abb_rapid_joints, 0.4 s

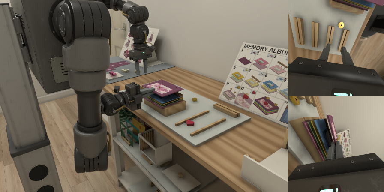R joints -8 3 -69 111 68 0 72, 403 -33 112, 100 0 1, -1 0 100, 3. L joints 100 23 -114 110 -68 2 85, 480 172 133, 0 0 -100, -100 1 0, 36. Torso joints 787. Base. Camera -115 -812 512, 47 78 -41, 84 -54 -5
T_ROB_R: MoveAbsJ [-7.6,2.5,-69.3,111.5,68.2,0.2,72.5], vmax, fine, tool0;
T_ROB_R: g_MoveTo 3.1;
T_ROB_L: MoveAbsJ [100.0,23.5,-113.5,110.1,-68.5,2.2,84.8], vmax, fine, tool0;
T_ROB_L: g_MoveTo 35.9;
Set_torso [787.2];
Set_base [0.0,0.0,0.0];

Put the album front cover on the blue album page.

T_ROB_R: MoveAbsJ [-7.9,2.3,-69.0,110.2,68.4,1.0,73.5], vmax, fine, tool0;
T_ROB_R: g_MoveTo 0.0;
Set_base [0.0,0.1,0.0];
